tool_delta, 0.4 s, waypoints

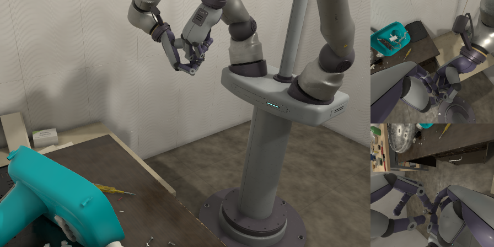R 83 340 1000, 99 4 -12, -10 85 -51, 0, tips 17 42 113, 24 57 114, 6 32 79, -11 28 71. L 61 310 981, 25 81 53, 68 -54 50, 16, tips 16 -35 136, 24 -68 138, 6 -68 138, -11 -30 88. Camera 1340, 3 49 87, 100 -5 0

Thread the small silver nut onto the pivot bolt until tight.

R500500500t501505496i500497498m500500500r500500500 L500499500501499440499t500499500i500500500m500500500r500500501
